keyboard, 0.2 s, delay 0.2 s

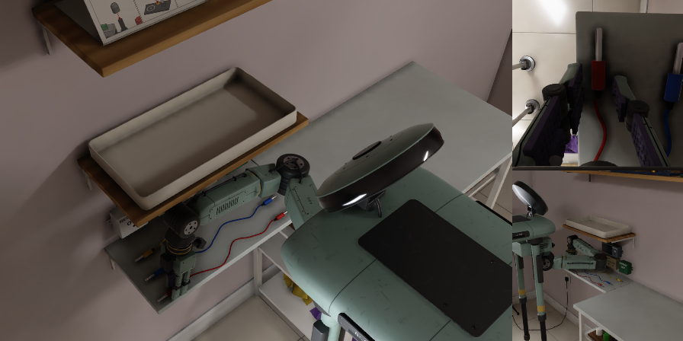R -226 1390 923, -16 98 -14, -67 0 75, 30. Base. Camera 1412, 0 71 70, 100 0 0

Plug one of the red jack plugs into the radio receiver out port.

> x30
